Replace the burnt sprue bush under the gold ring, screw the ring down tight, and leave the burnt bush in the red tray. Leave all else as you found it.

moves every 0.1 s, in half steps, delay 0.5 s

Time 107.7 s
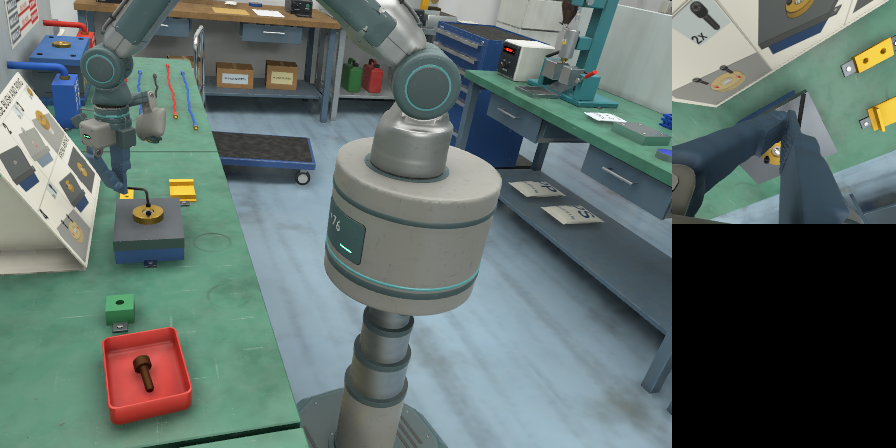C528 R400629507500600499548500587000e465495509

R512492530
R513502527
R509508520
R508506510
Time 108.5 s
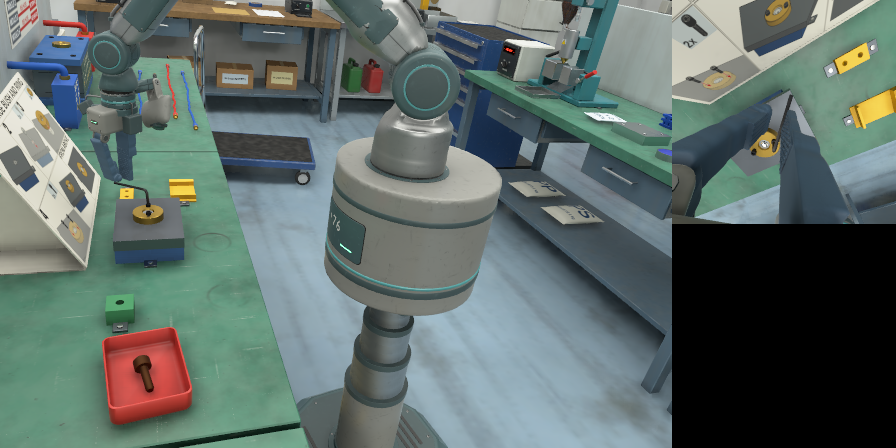C528 R401624514500600500548501588017e467492513

hold
hold
R502510499503500501497
R502524499508500502500
R501532497511500503500
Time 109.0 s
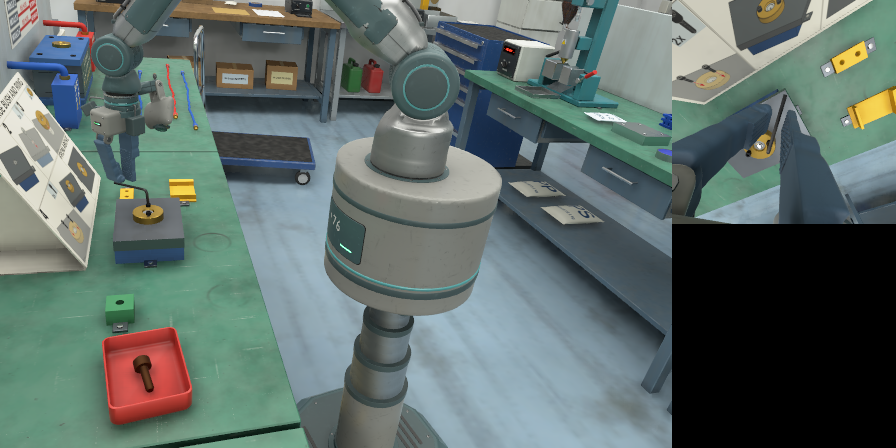C528 R402625515500600500548500588017e467492513

R501526497510500506500
R500514496
R501504495
R500498496
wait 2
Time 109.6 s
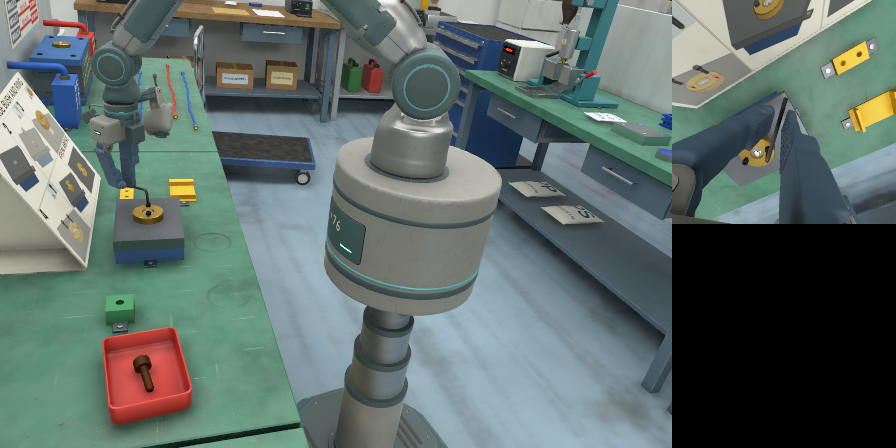C528 R401631515498600505548496588014e465495511

R502496499500500500486
hold
hold
hold
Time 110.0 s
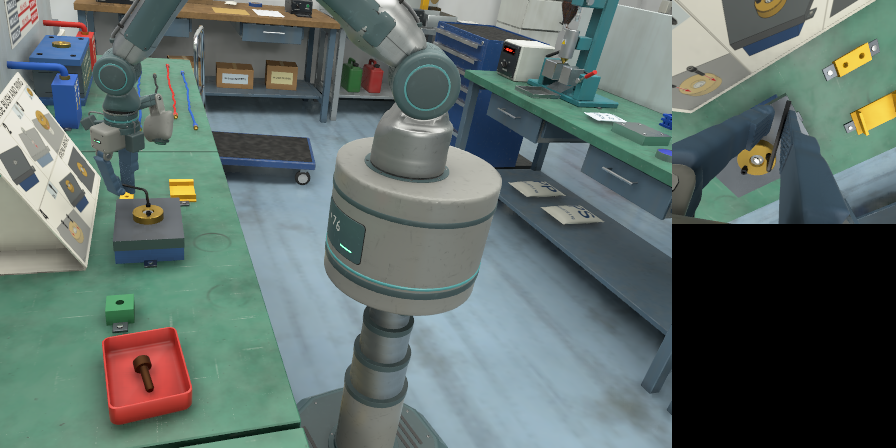C528 R401632514497600507548496588014e465495510

hold
hold
R505496501505506504500
R509492504507514508500
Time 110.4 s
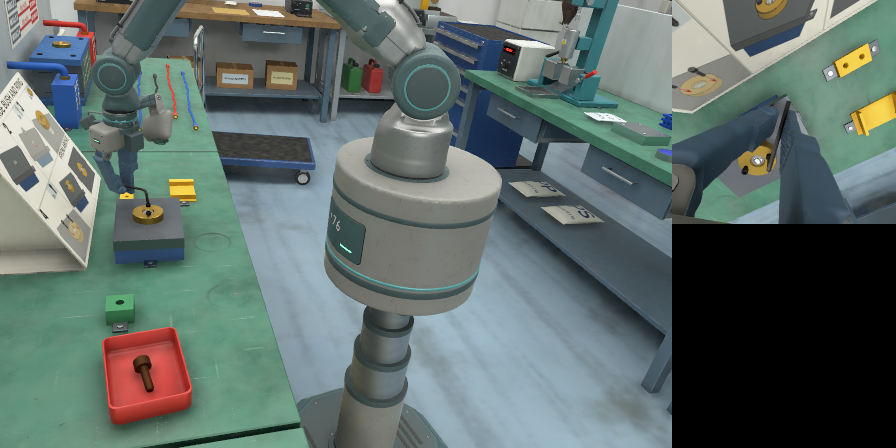C528 R401632514497600506548496588004e465495510

R513490511510526513500
R520488516511540514500
R528490519510554510500
R534494521505566503500
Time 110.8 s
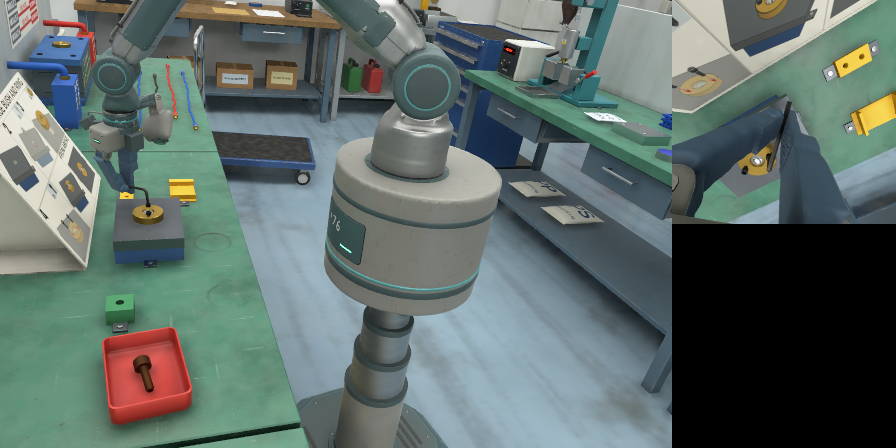C528 R401632514497600507548496588004e465495510

R540498519501574499500
R545498517501578498500
R547498511501580498500
R550498505499580497500
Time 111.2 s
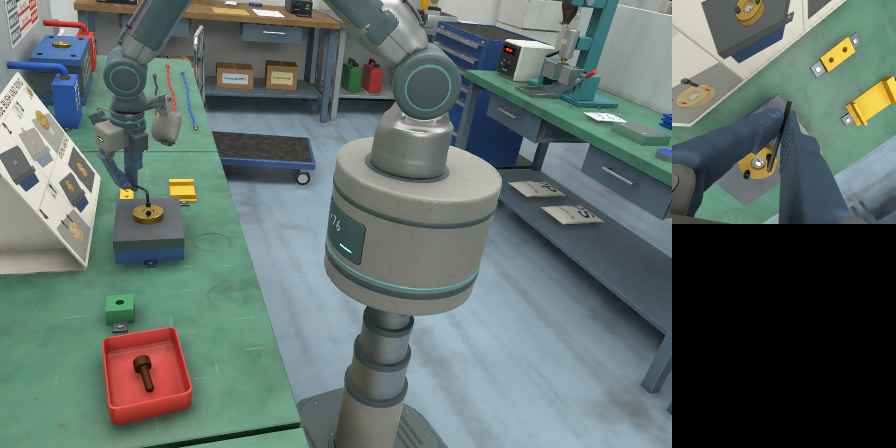C528 R403630517490598515566495575004e468491508

R550498498499580498500
R549498494498580498500
R548498487498580498500
R545498481498580498500
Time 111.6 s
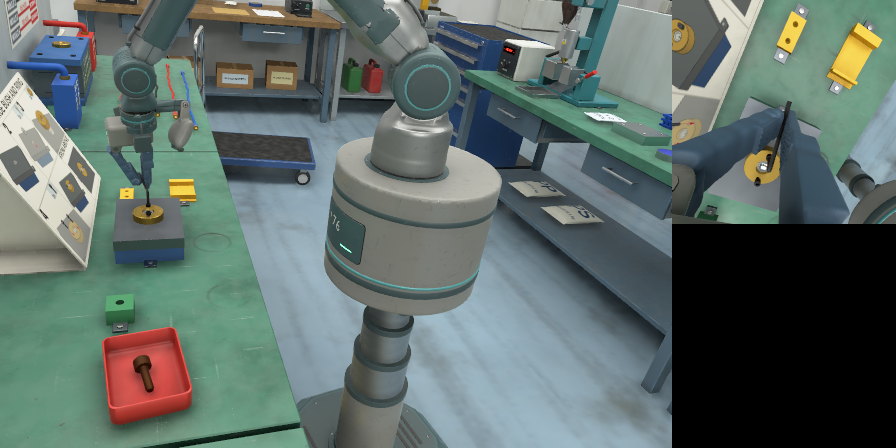C528 R409630521496598520592496539003e468490509

R542498475499580498500
R540498471499578498500
R531498474497564499500
R521500478497546500500
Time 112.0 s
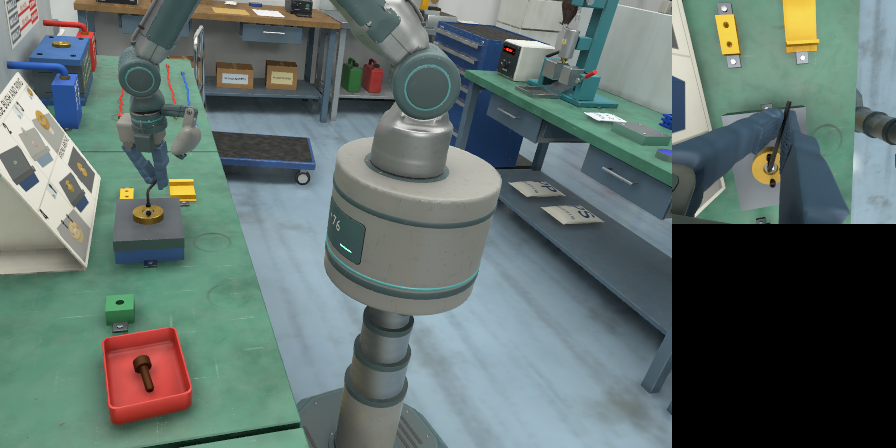C528 R419630521508598518598496479003e469489510

R513498484499526499500
R508498491
hold
hold
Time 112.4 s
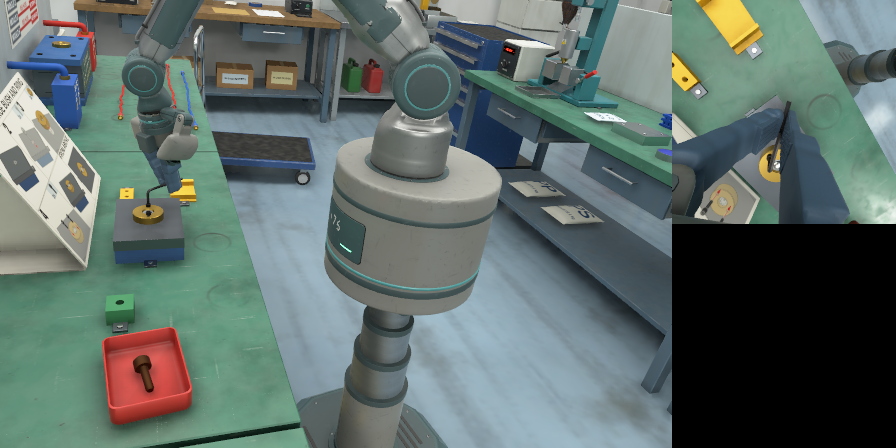C528 R426630518515598513578496437004e470488510

R499500502499488502500
R492498509499472502500
R493496508500476500500
R497490503500488500500
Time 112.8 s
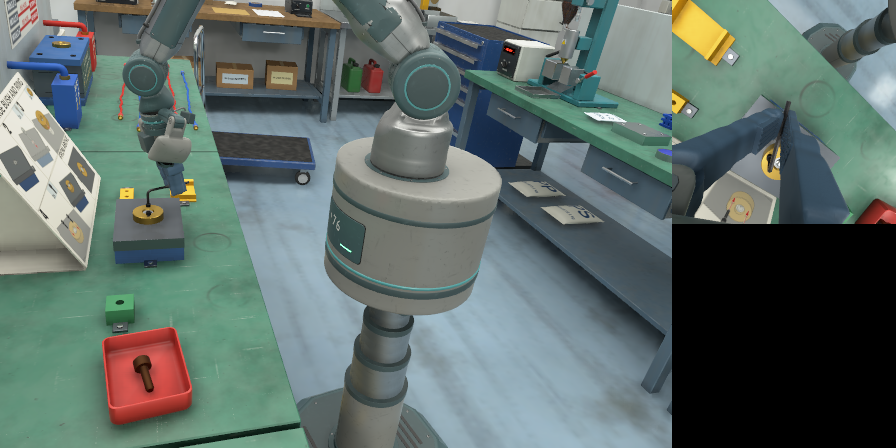C528 R428630516518598509565495424004e470488510

R499484499
R499478496499492501500
R495476491500474500500
R491478487500452500500
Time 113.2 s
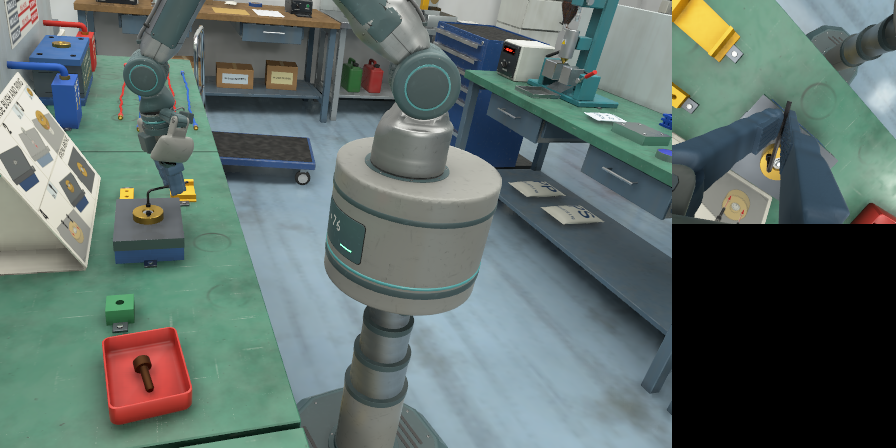C528 R427630517517598511573495432004e470488510

R484486480500438500500
R479496475500432500500
R482504477500444500500
R488504483500462500500
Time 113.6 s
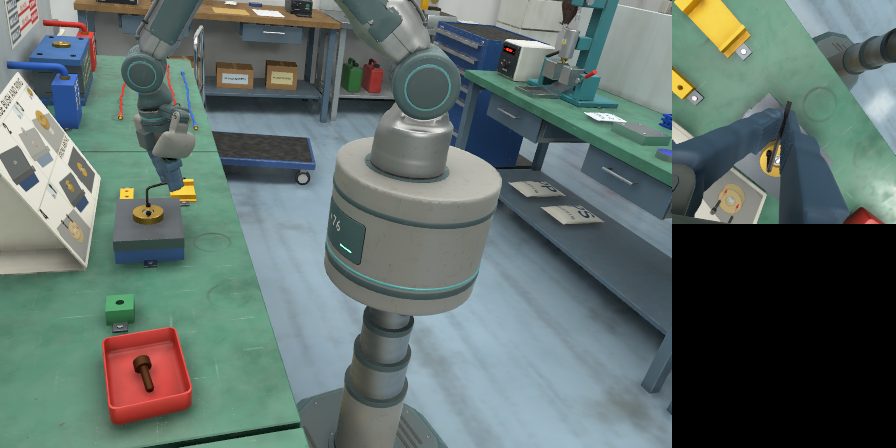C528 R426627516516598511577495436004e472486509

R496502493499482502500
hold
hold
R502496500500500500500
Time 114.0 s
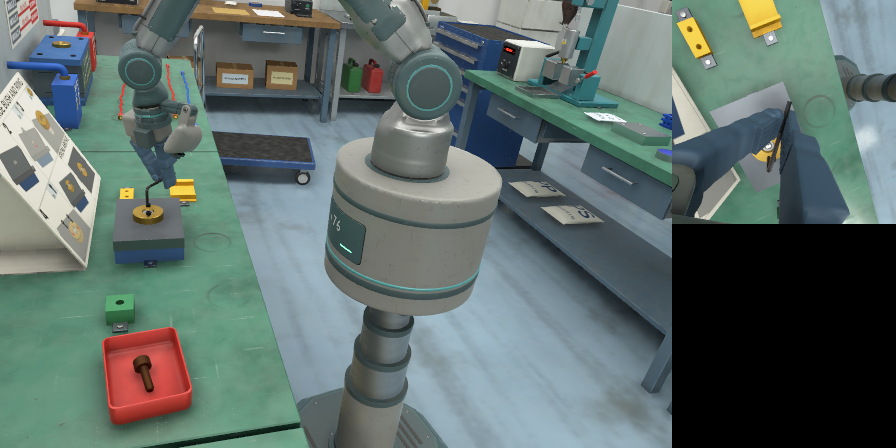C528 R422625512510598517597495475004e472486505

hold
hold
hold
R502500500502498498500
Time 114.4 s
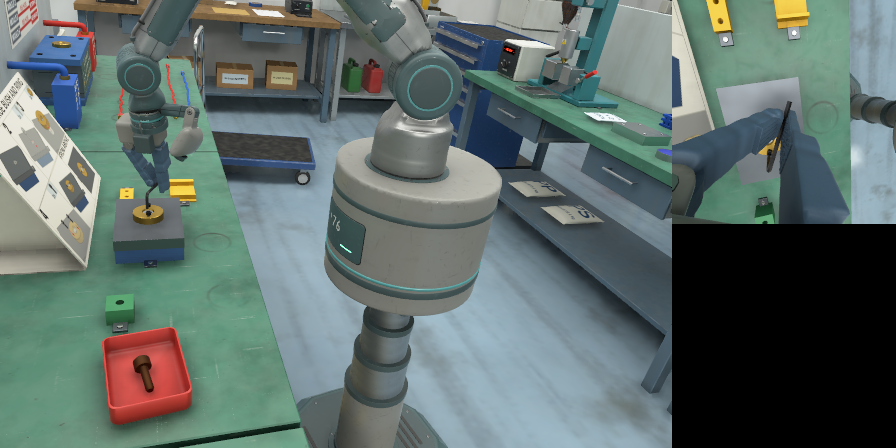C528 R421626511507598518599495487004e472486504

R502504502504496497500
R502508502
R504506499
R504504497
R504504497
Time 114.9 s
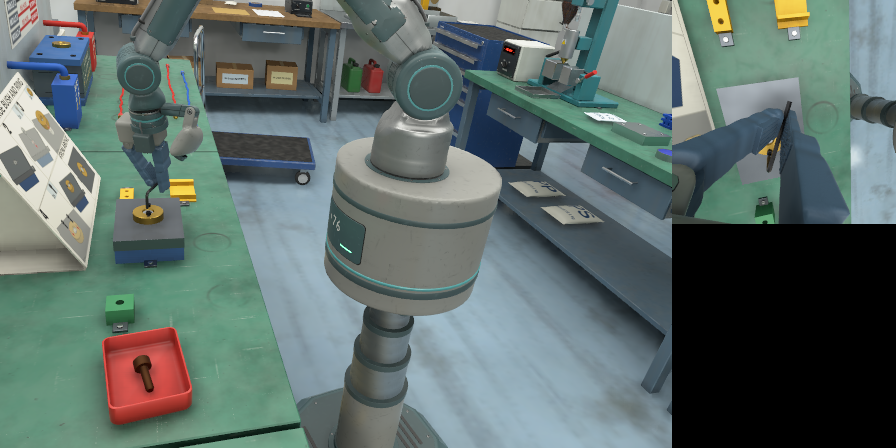C528 R421626511507598518599495487004e472486504

R502504500
hold
hold
hold
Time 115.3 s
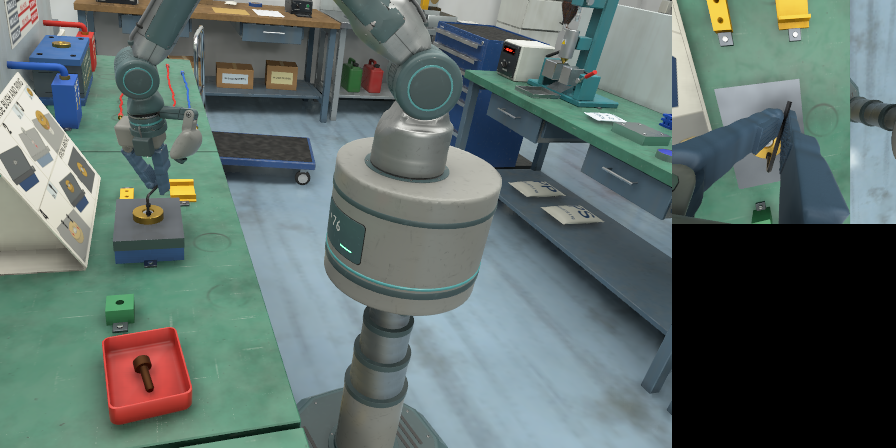C528 R421628511508598520599494489004e471488504

R508498497500508500500
R514498496500520500500
R525500492502540500500
R532500488502556500500
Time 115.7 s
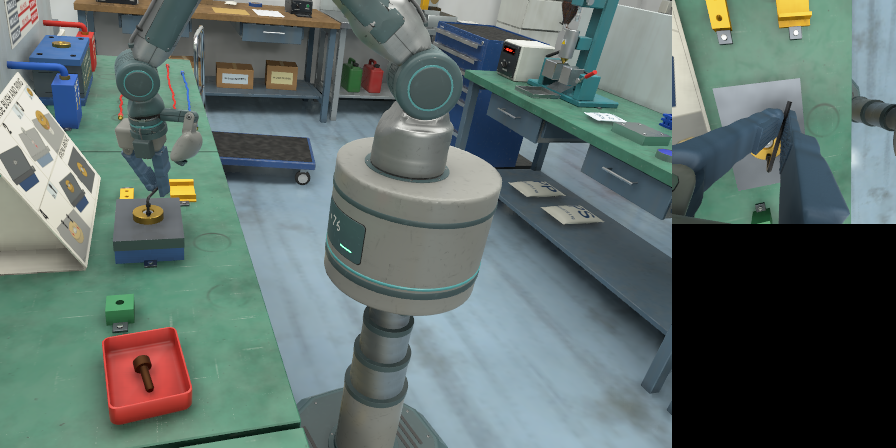C528 R421629511508598519599494489004e470488504

R538500479500572500500
R539500473499580498500
R537500468501582497500
R532500462502580499500
R523500467501566499500
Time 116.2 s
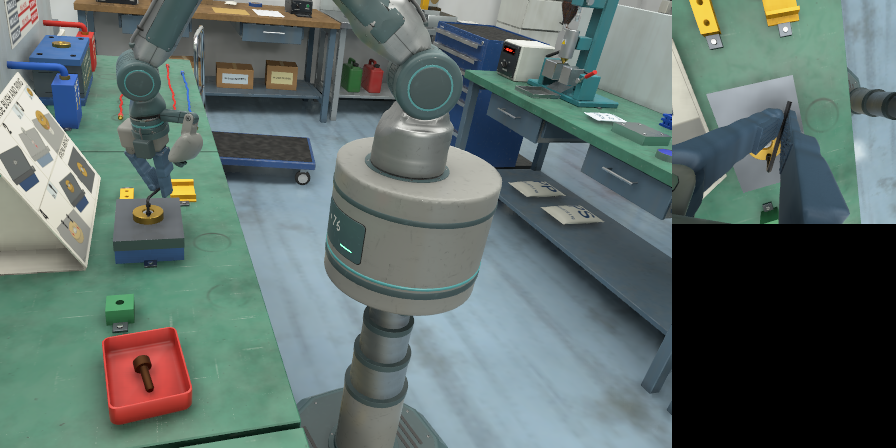C528 R424629510512598517595494469004e471488504

R516500474498546499510
R508500486498524499504
hold
hold
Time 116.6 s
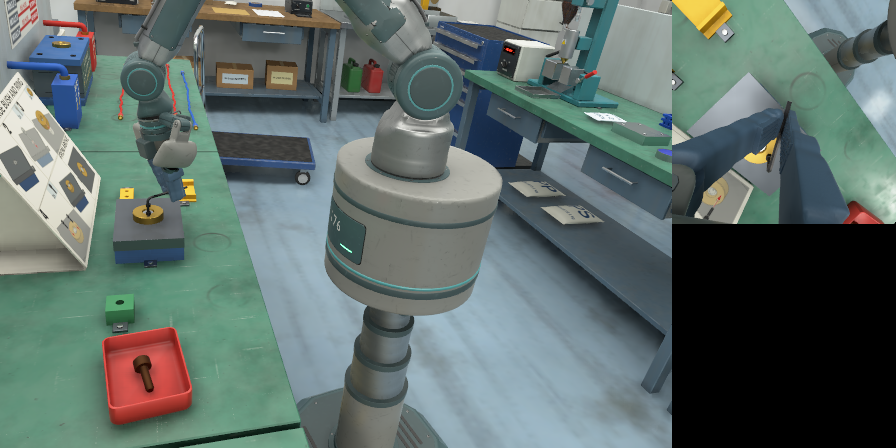C528 R431629505519598509565494424004e472487504

R503500499
hold
hold
hold
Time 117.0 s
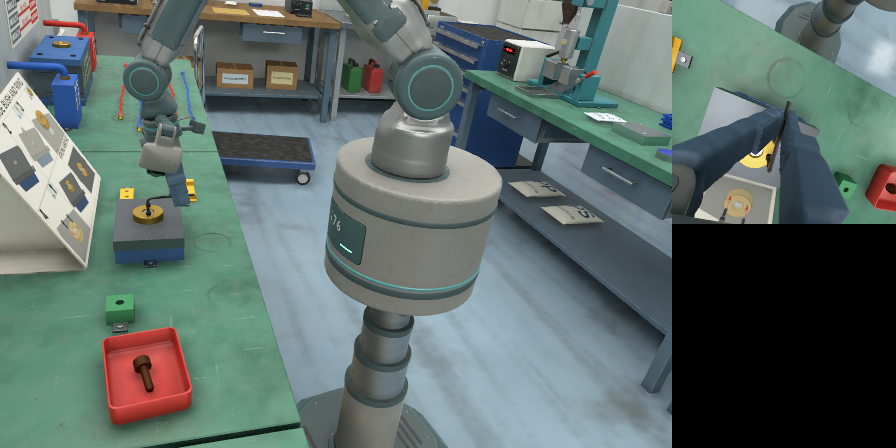C528 R434629501520598503540494409004e472486504

hold
R503484497497502523500
R502470496495502543500
R503462499495500537500
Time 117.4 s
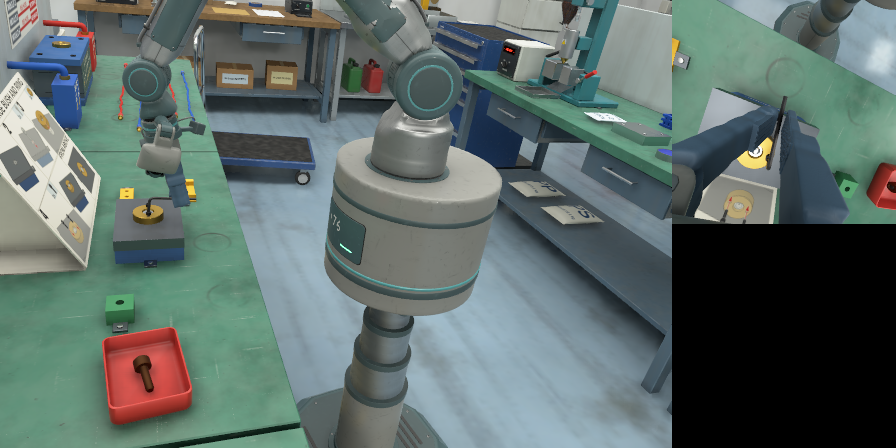C528 R434629501521598503540494409010e472487504

R496470500499500517490
R480484511
R473492521
R478502525
